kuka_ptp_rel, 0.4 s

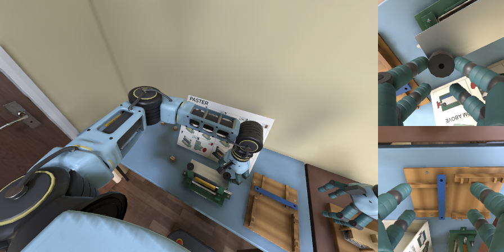R joints 72 74 -81 101 96 -77 -155, 456 -325 141, 0 24 -97, -100 0 0, 66, tips 19 -41 131, 19 41 131, -19 41 131, -19 -41 131. L joints 88 19 -97 103 -94 83 146, 400 1 148, 0 0 -100, 47 88 0, 26, tips 19 21 131, 19 -21 131, -19 -20 131, -19 19 131. Torso joints 714. Base. Camera 125 37 637, 62 34 -71, 48 -88 0

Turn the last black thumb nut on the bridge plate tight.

R: PTP_REL {A1 0.03, A2 0.06, A3 0.02, A4 0.08, A5 0.01, A6 -0.03, A7 0.03}
R: GRIP(66.5)
L: PTP_REL {A1 1.39, A2 -0.97, A3 -1.43, A4 2.40, A5 0.55, A6 -1.06, A7 -47.32}
L: GRIP(8.5)
L: SET_thumb({thumb_x 0.2, thumb_y -10.7, thumb_z -5.5})
L: SET_index({index_x 0.0, index_y 17.7, index_z -8.1})
L: SET_middle({middle_x 0.0, middle_y 16.8, middle_z -7.7})
L: SET_ring({ring_x 0.0, ring_y -17.5, ring_z -8.7})
